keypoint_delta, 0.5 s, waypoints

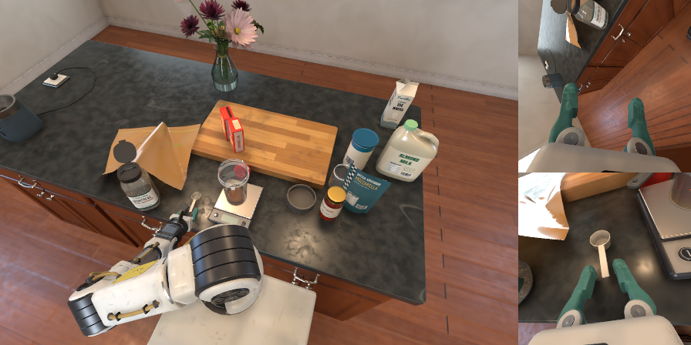R -256 895 460, 18 50 85, 98 0 -21, 25. L -552 562 93, -3 73 68, 12 68 -72, 72. Camera 916, 0 81 58, 100 0 0

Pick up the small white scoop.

R502498501521500495473500506 L500500500
